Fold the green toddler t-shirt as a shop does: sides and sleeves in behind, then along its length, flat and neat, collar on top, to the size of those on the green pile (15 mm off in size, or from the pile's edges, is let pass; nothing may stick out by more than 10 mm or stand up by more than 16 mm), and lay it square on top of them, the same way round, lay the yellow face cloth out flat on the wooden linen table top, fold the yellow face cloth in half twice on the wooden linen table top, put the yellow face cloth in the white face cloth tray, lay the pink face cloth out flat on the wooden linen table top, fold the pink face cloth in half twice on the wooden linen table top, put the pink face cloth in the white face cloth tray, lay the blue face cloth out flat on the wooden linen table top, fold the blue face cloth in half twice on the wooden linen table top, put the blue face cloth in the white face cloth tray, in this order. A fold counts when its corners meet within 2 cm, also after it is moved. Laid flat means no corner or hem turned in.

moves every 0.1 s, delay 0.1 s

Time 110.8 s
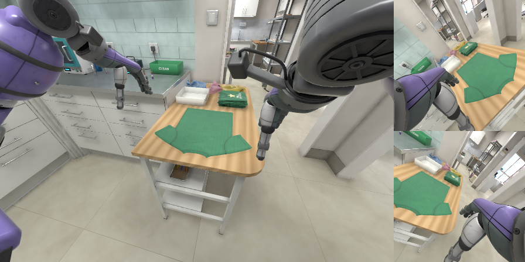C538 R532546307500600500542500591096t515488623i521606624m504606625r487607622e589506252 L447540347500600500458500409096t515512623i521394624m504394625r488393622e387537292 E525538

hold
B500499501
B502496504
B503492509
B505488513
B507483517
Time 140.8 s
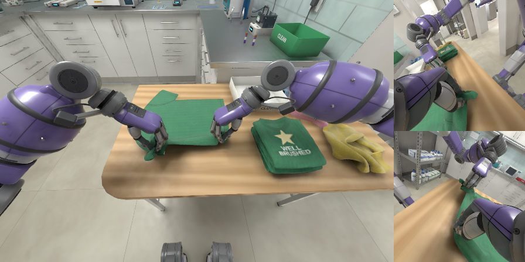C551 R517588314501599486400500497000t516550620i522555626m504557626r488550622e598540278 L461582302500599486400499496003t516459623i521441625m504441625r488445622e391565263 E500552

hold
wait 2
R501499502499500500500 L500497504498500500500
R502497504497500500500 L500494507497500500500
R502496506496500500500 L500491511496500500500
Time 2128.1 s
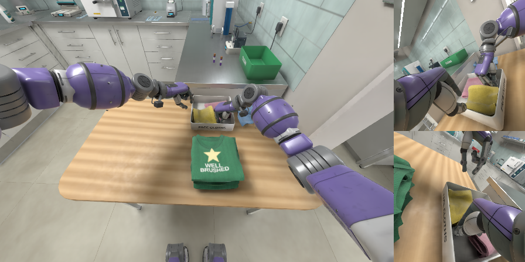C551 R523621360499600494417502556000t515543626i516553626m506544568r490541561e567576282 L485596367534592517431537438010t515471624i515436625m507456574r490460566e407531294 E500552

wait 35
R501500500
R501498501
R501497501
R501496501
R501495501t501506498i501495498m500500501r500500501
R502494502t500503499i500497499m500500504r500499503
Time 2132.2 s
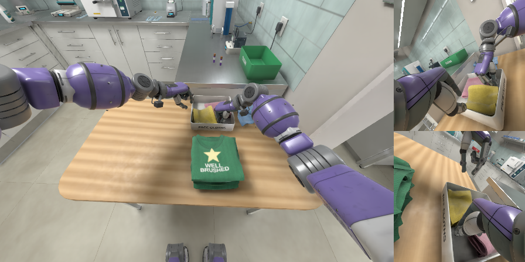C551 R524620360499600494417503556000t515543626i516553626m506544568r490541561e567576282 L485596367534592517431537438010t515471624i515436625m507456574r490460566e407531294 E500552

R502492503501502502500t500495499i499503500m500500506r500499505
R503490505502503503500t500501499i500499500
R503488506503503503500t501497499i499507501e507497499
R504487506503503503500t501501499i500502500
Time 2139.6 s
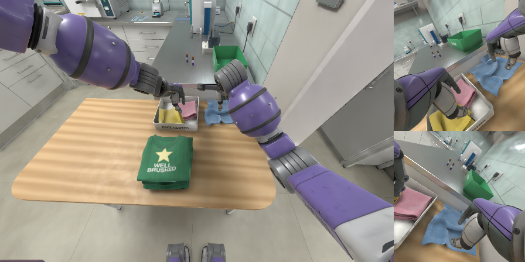C551 R520593363506600505515494599021t515522625i515572626m507544574r490540566e556579283 L478593360521598500477505403022t515479624i515428625m507456574r490460566e422499296 E500552

B500499500
hold
B500497500
B500496500
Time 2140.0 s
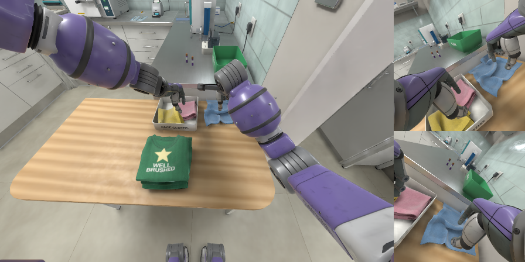C551 R520593363506600505515494599021t515522625i515572626m507544574r490540566e556579283 L478593360522598500477505403022t515479624i515428625m507456574r490460566e422499296 E500552

B500495500
B500494500
B500493500
B500492500
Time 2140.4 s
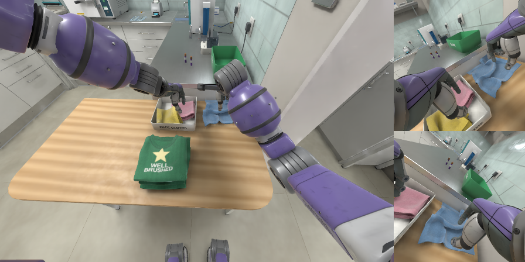C551 R520593363506600505515494599021t515522625i515572626m507544574r490540566e556579283 L478593360522598500477505403022t515479624i515428625m507456574r490460566e423499296 E500552

B500492500
B500492500
B500491500
B500490500
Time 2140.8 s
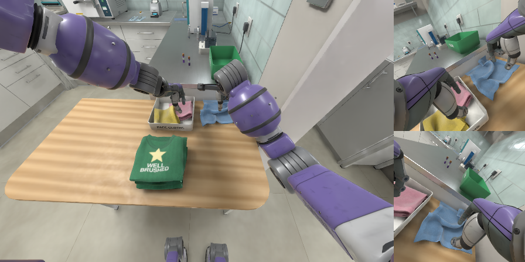C551 R520593363506600505515494599021t515522625i515572626m507544574r490540566e556579283 L478593360522598500477505403022t515479624i515428625m507456574r490460566e423499296 E500552

B500489500
B500489500
B500489500
B500489500
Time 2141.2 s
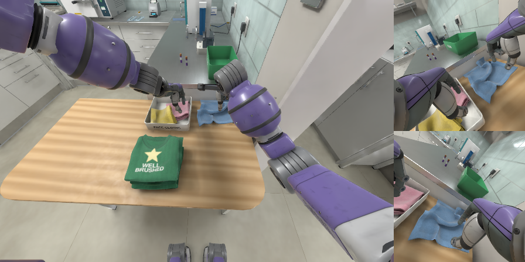C551 R520593363506600505515494599021t515522625i515572626m507544574r490540566e556579283 L478593360522598500477505403022t515479624i515428625m507456574r490460566e422499296 E500552

B500489500
B500489500
B500489500
B500488500
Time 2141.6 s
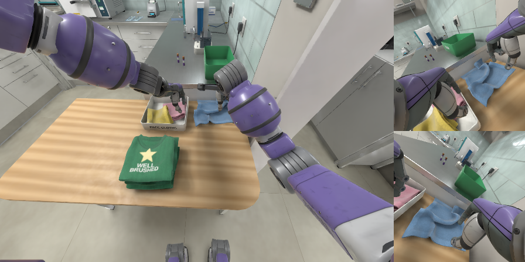C551 R520593363506600505515494599021t515522625i515572626m507544574r490540566e556579283 L478593360522598500477505403022t515479624i515428625m507456574r490460566e422499296 E500552

B500489500
B500489500
B500489500
B500490500
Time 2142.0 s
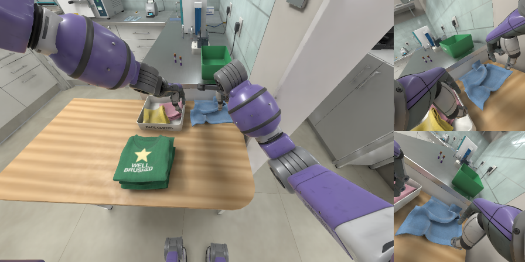C551 R520593363506600505515494599021t515522625i515572626m507544574r490540566e556579283 L478593360522598500477505403022t515479624i515428625m507456574r490460566e422499296 E500552

B500491500
B500491500
B500492500
B500493500
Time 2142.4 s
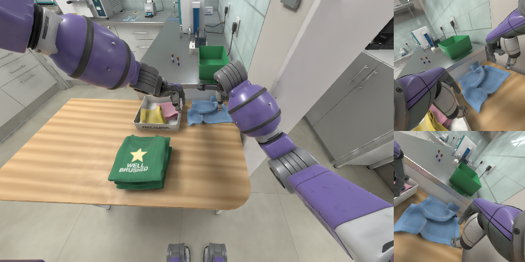C551 R520593363506600505515494599021t515522625i515572626m507544574r490540566e556579283 L478593360522598500477505403022t515479624i515428625m507456574r490460566e422499296 E500552

B500494500
B500494500
B500495500
B500496500
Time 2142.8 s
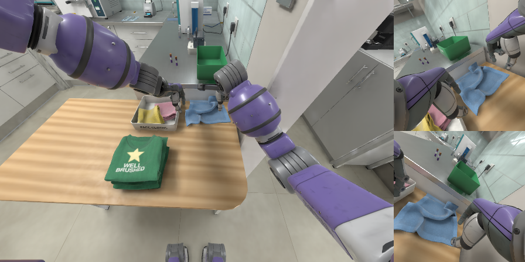C551 R520593363506600505515494599021t515522625i515572626m507544574r490540566e556579283 L478593360522598500477505403022t515479624i515428625m507456574r490460566e422499296 E500552

B500497500
hold
hold
hold
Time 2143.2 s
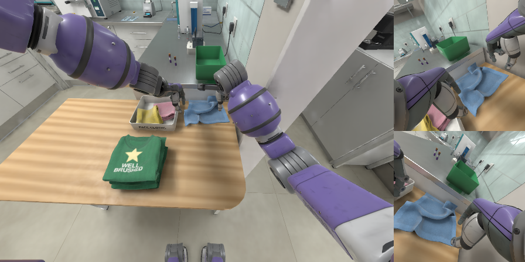C551 R520593363506600505515494599021t515522625i515572626m507544574r490540566e556579283 L478593360522598500477505403022t515479624i515428625m507456574r490460566e422499296 E500552

hold
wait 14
R503504502500500498500t500499500 L501504501500499500500i500499500
R506507504500499497500t500498500i499501500 L501509502500498500500t500501500
R508511506499498495500 L502513503500497501500e494520505
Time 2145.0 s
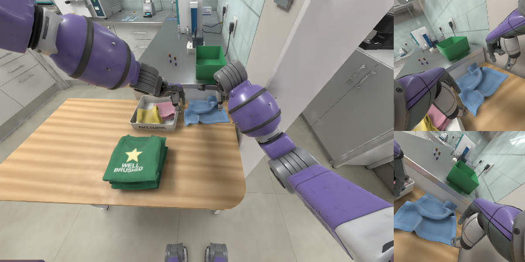C551 R520593363507600505515494599021t515522625i515572626m507544574r490540566e556579283 L478593360522598500477505403022t515479624i515428625m507456574r490460566e422500296 E500552

R509513506499498494500i500502500 L502515504500496501500t500502500i500498500e492524505
R510516507499499493500e501500500 L503518503500495501500e492528505
R511519507499499493500t500499500e502500500 L503520504501495501500t500502500e494529505
R511521508499498492500t500498500i500501500 L505521505501495501500e495530504
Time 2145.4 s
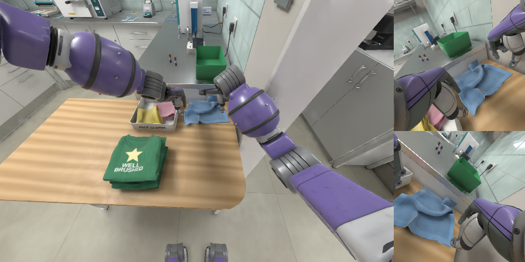C551 R525599366516599504512494599024t515520625i515574626m507544574r490540566e557579283 L479600362520598501483505402025t515480624i515426625m507456574r490460566e420511299 E500552

R511523508499498492500i500502500 L505522505500495501500t500502500i499499500e498529504
R511525507498498492500 L505522505500495501500i500499500e498530503
R511526506498498492500t501499500 L506522504500495501500i500498500e497530501
R510526505498499493500 L506522504500496501500i500499500e499530501
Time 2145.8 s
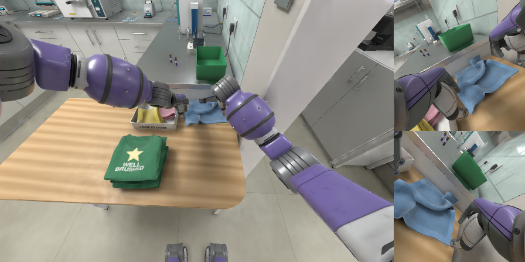C551 R528606368525597504509493599026t514519625i515575626m507544574r490540566e558579284 L481608363519598503489505401027t515482624i515425625m507456574r490460566e419520300 E500552

R500497502500501502500t500499500 L501497503500501500500e501492500
R498488501500501505500t500499500 Le500480499
hold
hold
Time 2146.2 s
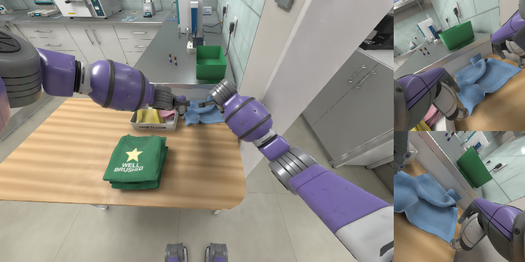C551 R527609368528596503508495600027t515518625i515576626m507544574r490540566e557579283 L480609363519598503490505401027t515482624i515424625m507456574r490460566e419521300 E500552

R503491503501501502500
R500501499500500500500
R498503498
R495507495
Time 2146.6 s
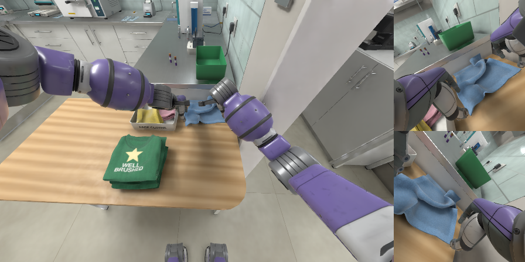C551 R527608368527596504508494600027t515517625i515576626m507544574r490540566e557579283 L481608363519598503490505401027t515482624i515424625m507456574r490460566e419521300 E500552

R493500495
hold
hold
hold
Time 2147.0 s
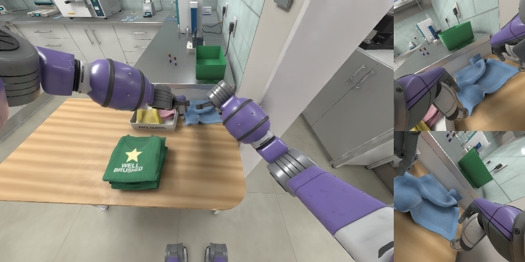C551 R525609366528596503508495600027t515517625i515576626m507544574r490540566e556580282 L480609363519598503490505401027t515482624i515424625m507456574r490460566e419521300 E500552

hold
R499500500500502499500 L500500499499501500500
R499500501500504498500 L500499499499502499500e496504499
R499500502499506497500 L500499500500502498500e492506497
R499500502499507496500 L499500500500502498500e492507497
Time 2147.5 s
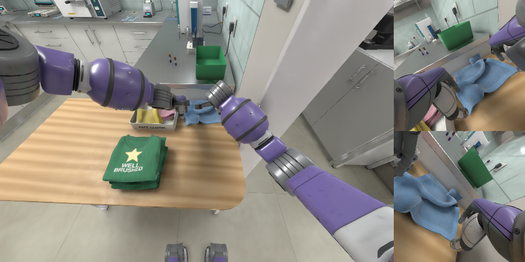C551 R525609366529596502510494599027t515517625i515576626m507544574r490540566e554580282 L481608363519598502489504401027t515482624i515424625m507456574r490460566e418521299 E500552

R498500502499508496500 L500499500500502498500e493505497
R498500502499509496500 L499499499500503498500e492506497
R498499502499508496500 L500499499500503498500e493505497
R498500502499507496500 L499500499499502498500e495504498
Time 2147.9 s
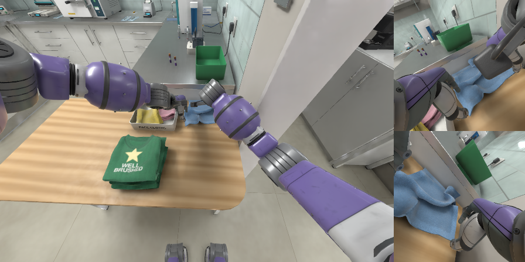C551 R525609367534594497521495598027t515517625i515576626m507544574r490540566e549578285 L480608363522598502486505401027t515482624i515424625m507456574r490460566e415524298 E500552

R499500502500507496500 L499499500499502498500e495504498
R499500501500506497500 Le496501498
hold
hold
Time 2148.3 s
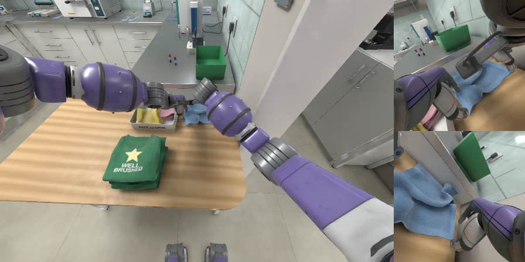C551 R524609367539592493531495595027t515517625i515576626m507544574r490540566e544575287 L480608362524597500483504402027t515482624i515424625m507456574r490460566e413525297 E500552

hold
R501500500 L501500500
R502500500 L502500500 B500501500
R504500500 L503500500 B500503500
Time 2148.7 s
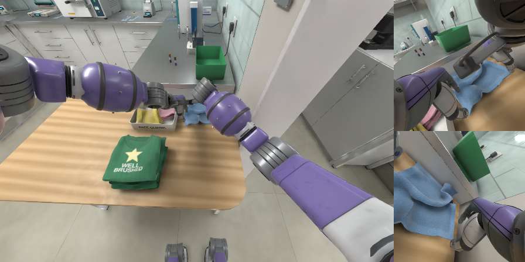C551 R525609367539592493531495595027t515517625i515576626m507544574r490540566e544575287 L480608362524597500483504402027t515482624i515424625m507456574r490460566e413525297 E500552

R505500500 L505500500 B500505500
R507500500 L507500500 B500508500
R509500501 L510500500 B500510500
R512500501 L512500500 B500512500
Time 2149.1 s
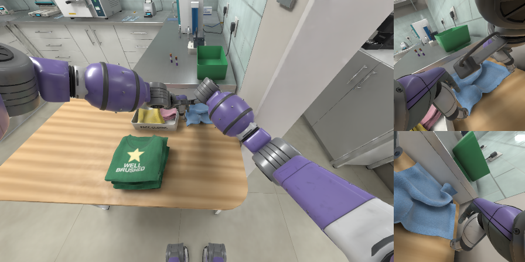C551 R527609367539592493531495595027t515517625i515576626m507544574r490540566e546576287 L483608362524597500483504402027t515482624i515424625m507456574r490460566e415526298 E500552

R513500500 L513500500 B500513500
R514500499 L514500500 B500514500
R516501500 L515500501e511500504 B500515500
R516501500 L516500501e513500505 B500516500
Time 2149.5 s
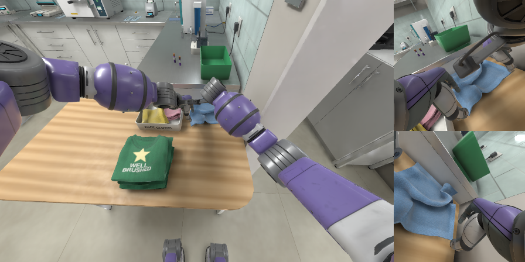C551 R533609367539592493531495595027t515517625i515576626m507544574r490540566e550577286 L489608362524597500483504402027t515482624i515424625m507456574r490460566e419527300 E500552

R517500500 L517500500e514501505 B500517500
R517499500 L517500500e513502504 B500517500
R517499501 L517500500e512501503 B500517500
R515501500 L516500500 B499516500
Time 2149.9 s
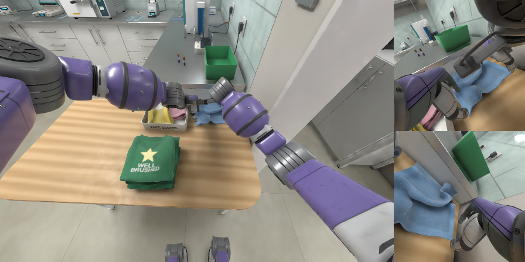C551 R540609367539592493531495595027t515517625i515576626m507544574r490540566e555577285 L495608362524597500483504402027t515482624i515424625m507456574r490460566e424527301 E500552

R516500500 L516500500 B499515500
R515500500 L515500500 B500514500
R513500500 L513500500 B500513501
R510501501 L511500501 B500511501
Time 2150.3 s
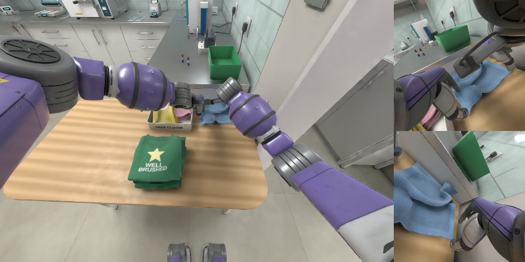C551 R546609367539592493531495595027t515517625i515576626m507544574r490540566e559577284 L502608362524597500483504402027t515482624i515424625m507456574r490460566e429528303 E500552

R509500500 L509500500 B500509500
R508499500 L508500499 B500507500
R505500500 L505500500 B500505500
R503500500
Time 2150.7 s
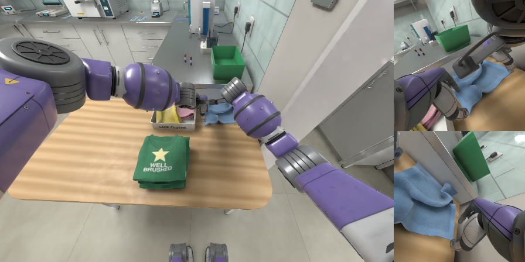C551 R549609367539592493531495595027t515517625i515576626m507544574r490540566e561577283 L505608362524597500483504402027t515482624i515424625m507456574r490460566e431529303 E500552

L501500500
hold
hold
hold
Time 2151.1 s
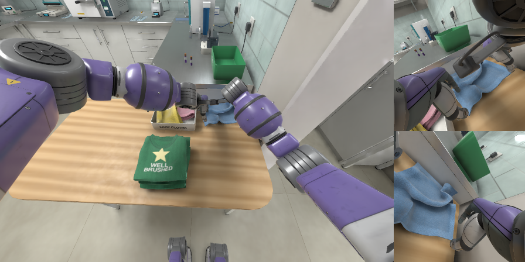C551 R549609367539592493531495595027t515517625i515576626m507544574r490540566e561577283 L505608362524597500483504402027t515482624i515424625m507456574r490460566e431529303 E500552

hold
R502503501 L501503501
R505506502500499500500 L503507501
R507510502500498500500 L504511501501500501500
R507511502 L505513502
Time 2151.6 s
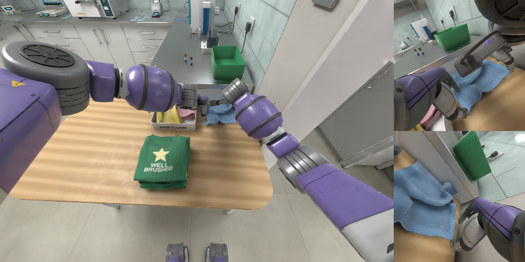C551 R551611368539592493530495595027t515517625i515576626m507544574r490540566e561577283 L506610363524597500483504402027t515482624i515424625m507456574r490460566e432530303 E500552

R507513502500498500500 L504515501
R506514502500498500500 L504515501
R505514501 L503515500
R504513500 L503513501
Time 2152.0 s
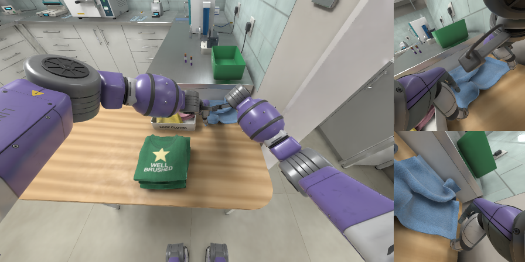C551 R553616368539592494527495596027t515517625i515576626m507544574r490540566e563579281 L508616363523597501483505402027t515482624i515424625m507456574r490460566e435535303 E500552

R503512500 L502512500e502514498
R502510500 L501509500e500513498
L500506500e499509499
hold
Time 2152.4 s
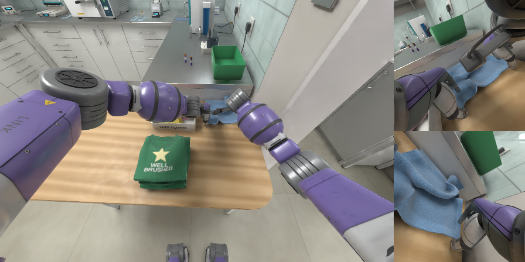C551 R554621368539592494527495596027t515517625i515576626m507544574r490540566e563580280 L508620363523597501483505402027t515482624i515424625m507456574r490460566e436540303 E500552

hold
L500499500
hold
L500501500500500501500
R501502499 L500501500
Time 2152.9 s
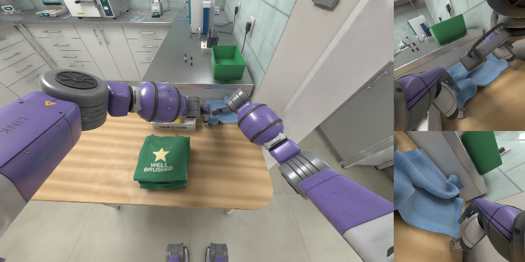C551 R554620368539592494527495596027t515517625i515576626m507544574r490540566e563580280 L508620363523597501483505402027t515482624i515424625m507456574r490460566e436540303 E500552

L500501500
R501503500 L500502500
hold
R501502500
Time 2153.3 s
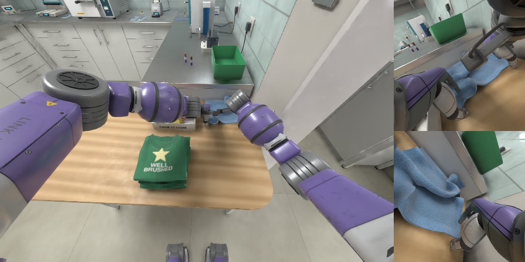C551 R555621368539592494527495596027t515517625i515576626m507544574r490540566e563580280 L508621363523597501483505402027t515482624i515424625m507456574r490460566e436541303 E500552

R501502500 L500501500
R501503500 L501502500
R501503500t500501500i500498500 Lt500499500i500502500
Rt500502500i500499500 Lt501496500i501504500
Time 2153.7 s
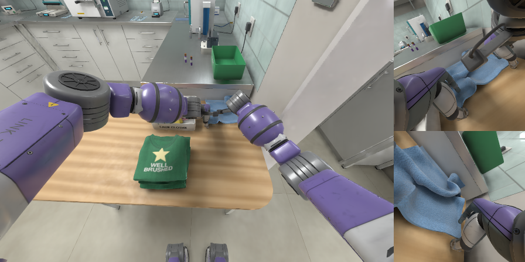C551 R555622368539592494527495596027t515517624i515576626m507544574r490540566e563580280 L509621363523597501483505402027t515482624i515424625m507456574r490460566e437541303 E500552

R502503500t501503500i500497500 L500501501t500498500i500502500
R502503501t501504499i500496499 Lt500497500i500503500
Rt501510499i501491499m500500498r500500498 L501502501t501491499i501509499m500500498r500500498
R501502501t502515497i502486497m500500497r500500497 Lt501485497i501514497m500500497r500500497
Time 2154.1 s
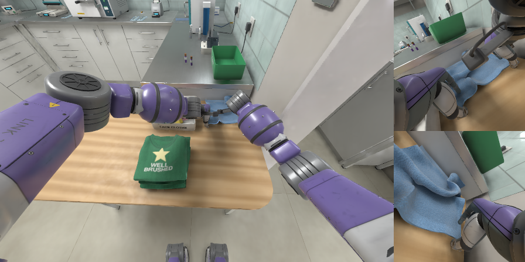C551 R555622369539592494527495596024t514519624i515572625m507544574r490540566e563580280 L509622363523597501483505402022t515479624i515428625m507456574r490460566e437541303 E500552

Rt502514498m500500497r500500497 L501502501t501488498i501511498m500500497
Rt501495501i499507501m500500502r500500502 Lt500495499i500504499m500500497r500500497
R500502500i498514502m500500502 Lt500501501i500499501m500500497r500500497
Rt499489502i497515502 L500501500t499503501i499498501m500500497
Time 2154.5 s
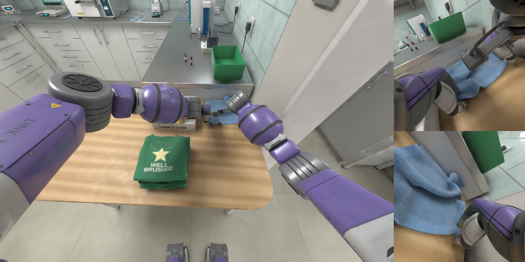C551 R556622369539592494527495596012t515528623i516566624m507544573r490540565e563580280 L509622364523597501483505402004t516467622i516439623m507456570r490460562e437542303 E500552

R501503499t500492501i498509501m500500501 L501502500i499497501m500500497r500499498
Rt501492501 Lm500500499r500499499
L500503500t500502501m500500501r500499501
Rt502493501i501499500 Lt500503501i500497501m499500502r500500502
